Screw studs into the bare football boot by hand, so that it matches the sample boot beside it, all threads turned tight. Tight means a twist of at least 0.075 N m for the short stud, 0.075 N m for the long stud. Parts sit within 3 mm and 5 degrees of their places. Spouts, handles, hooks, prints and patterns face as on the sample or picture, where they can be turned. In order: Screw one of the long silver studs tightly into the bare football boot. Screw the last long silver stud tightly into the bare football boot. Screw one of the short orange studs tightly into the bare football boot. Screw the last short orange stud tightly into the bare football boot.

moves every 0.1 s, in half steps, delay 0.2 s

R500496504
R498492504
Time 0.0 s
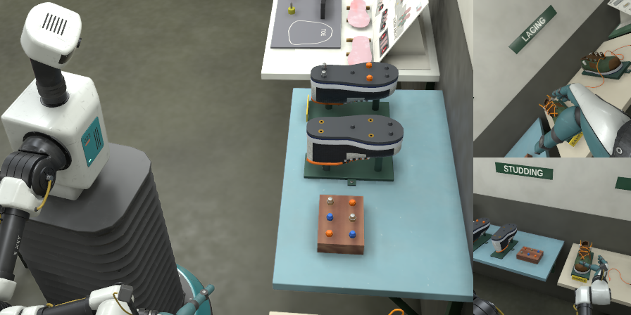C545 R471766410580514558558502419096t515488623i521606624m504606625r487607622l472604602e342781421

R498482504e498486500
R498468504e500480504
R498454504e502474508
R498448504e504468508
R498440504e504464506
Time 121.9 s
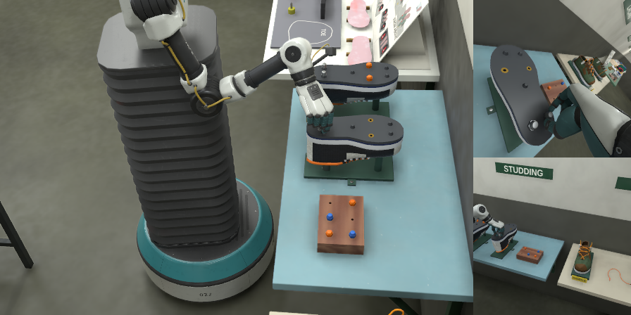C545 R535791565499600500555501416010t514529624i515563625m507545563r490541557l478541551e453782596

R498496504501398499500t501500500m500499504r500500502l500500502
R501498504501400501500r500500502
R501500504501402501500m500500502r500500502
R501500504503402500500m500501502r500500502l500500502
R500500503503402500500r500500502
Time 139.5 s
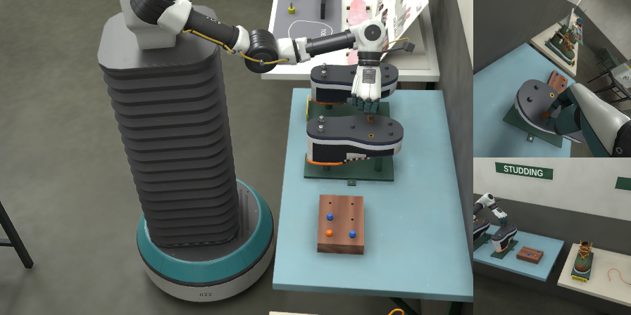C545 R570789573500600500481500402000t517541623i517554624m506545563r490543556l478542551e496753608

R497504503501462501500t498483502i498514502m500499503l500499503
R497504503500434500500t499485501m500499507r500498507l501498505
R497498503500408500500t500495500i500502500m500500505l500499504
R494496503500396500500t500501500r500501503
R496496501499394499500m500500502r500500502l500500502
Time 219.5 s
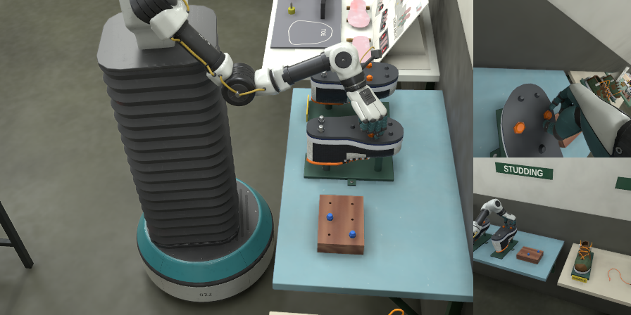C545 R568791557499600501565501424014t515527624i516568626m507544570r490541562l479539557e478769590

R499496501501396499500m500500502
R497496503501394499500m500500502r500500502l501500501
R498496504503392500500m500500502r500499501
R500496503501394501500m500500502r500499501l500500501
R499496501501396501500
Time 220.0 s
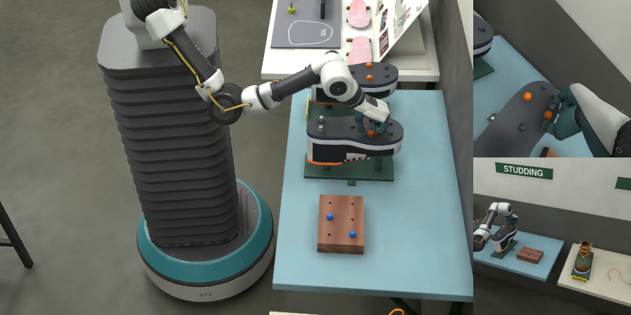C545 R568791557499600499599501511014t515527624i516568626m507543572r490541565l479539559e471768570

R499496501503398500500
R497496503503414500500
R497496503501432499500
R497498503500442500500
R497496503500450500500
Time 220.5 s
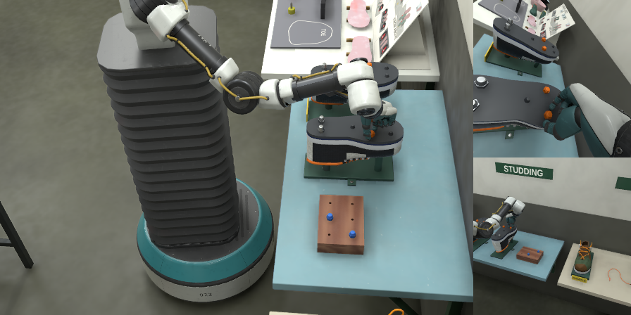C545 R568791557500600500553501585014t515527624i516568626m507543574r490540566l478539560e485752564

R496496504499470499500
hold
hold
R496496501500500500500i499500500
hold
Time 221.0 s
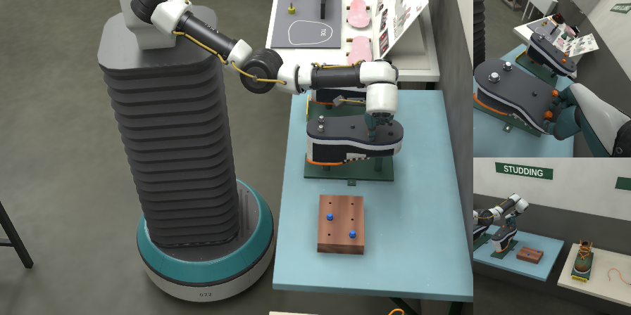C545 R568791557500600500520500598014t515527624i516568626m507543574r490540566l478539560e496740568

hold
hold
Ri500498500
R497494503500502500500t500504500i501494500
R497494503500504500500
R496496501500506500500t500504500i501494500
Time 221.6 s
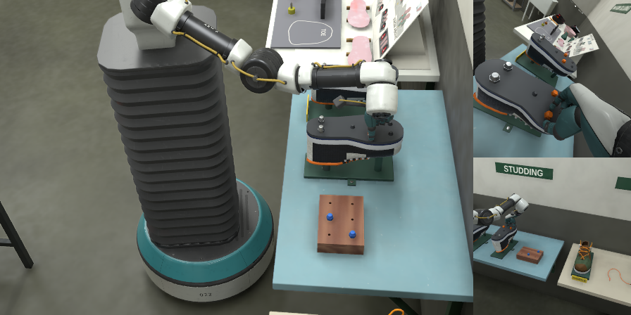C545 R568791557500600500520500598014t515527624i515567626m507543574r490540566l478539560e496740568

R494496503500508500500t500503500i500494500
R496496501500512500500t500503500i500494500
R497498503499520501500t500499500i500497499
R497498500499534501500t500506498i501492497m499500499r500500499l501500499
R497498500500550500500t501513496i502486495m500500497r500500497l501500497
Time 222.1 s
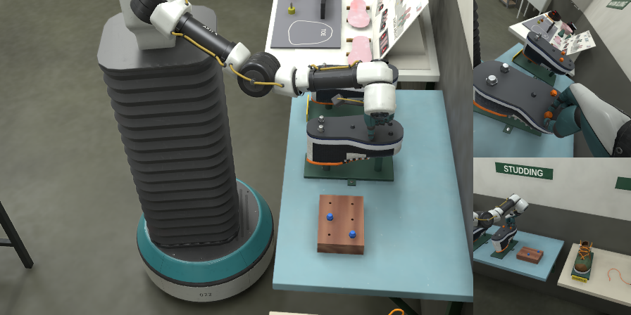C545 R568791557500600500526500596006t515531624i515560626m507543574r490540566l478539560e494743567

R497496500499572499500t502517494i503482493
R496496501499588499500t502516495m500500497r500500497l501500497
R496496501500598500500m500500497r500500497
R497496500500604500500m500500497r500500497l500500498
R497496500499606499500m500500497r500500497l500500498
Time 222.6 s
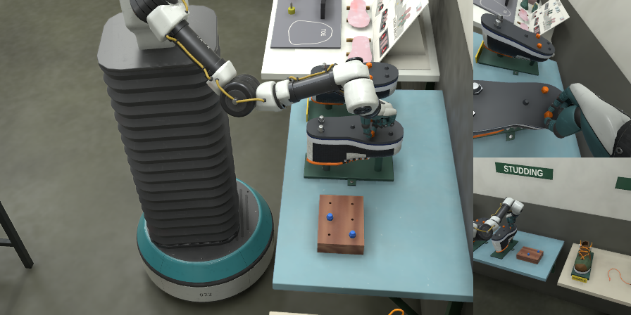C545 R568791557499600499571501570003t515533624i516559626m507544571r490540563l479539557e479758564

R496496501499608499500
R496496501499608499500m500500497r500501497l500501498
R496498501499606501500
R496496501499606501500m500500497l500501498
R496496501499608501500
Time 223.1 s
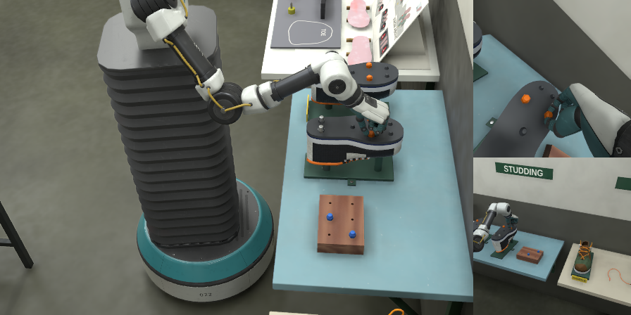C545 R568791557500600501598500482003t515533624i516559626m507544567r490540559l479540554e471770576

R496498501499608501500m500501498r499501499l500501499
R497496503499608501500
R496496504499606501500
R497496503499604501500m500500499r500502499
R497496503499592501500
